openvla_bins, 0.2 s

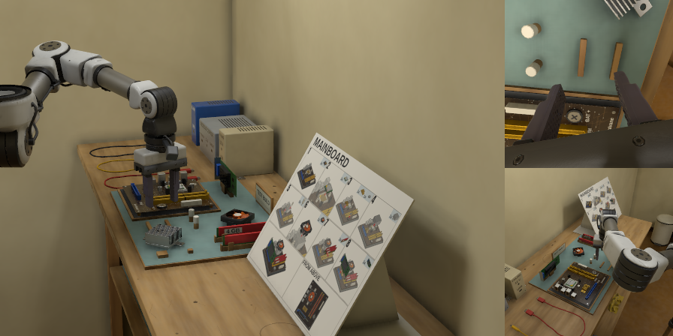R -205 70 1907, 0 95 31, -80 19 -57, 54. Camera 728, 0 -95 -31

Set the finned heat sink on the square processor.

133 142 94 128 84 113 156
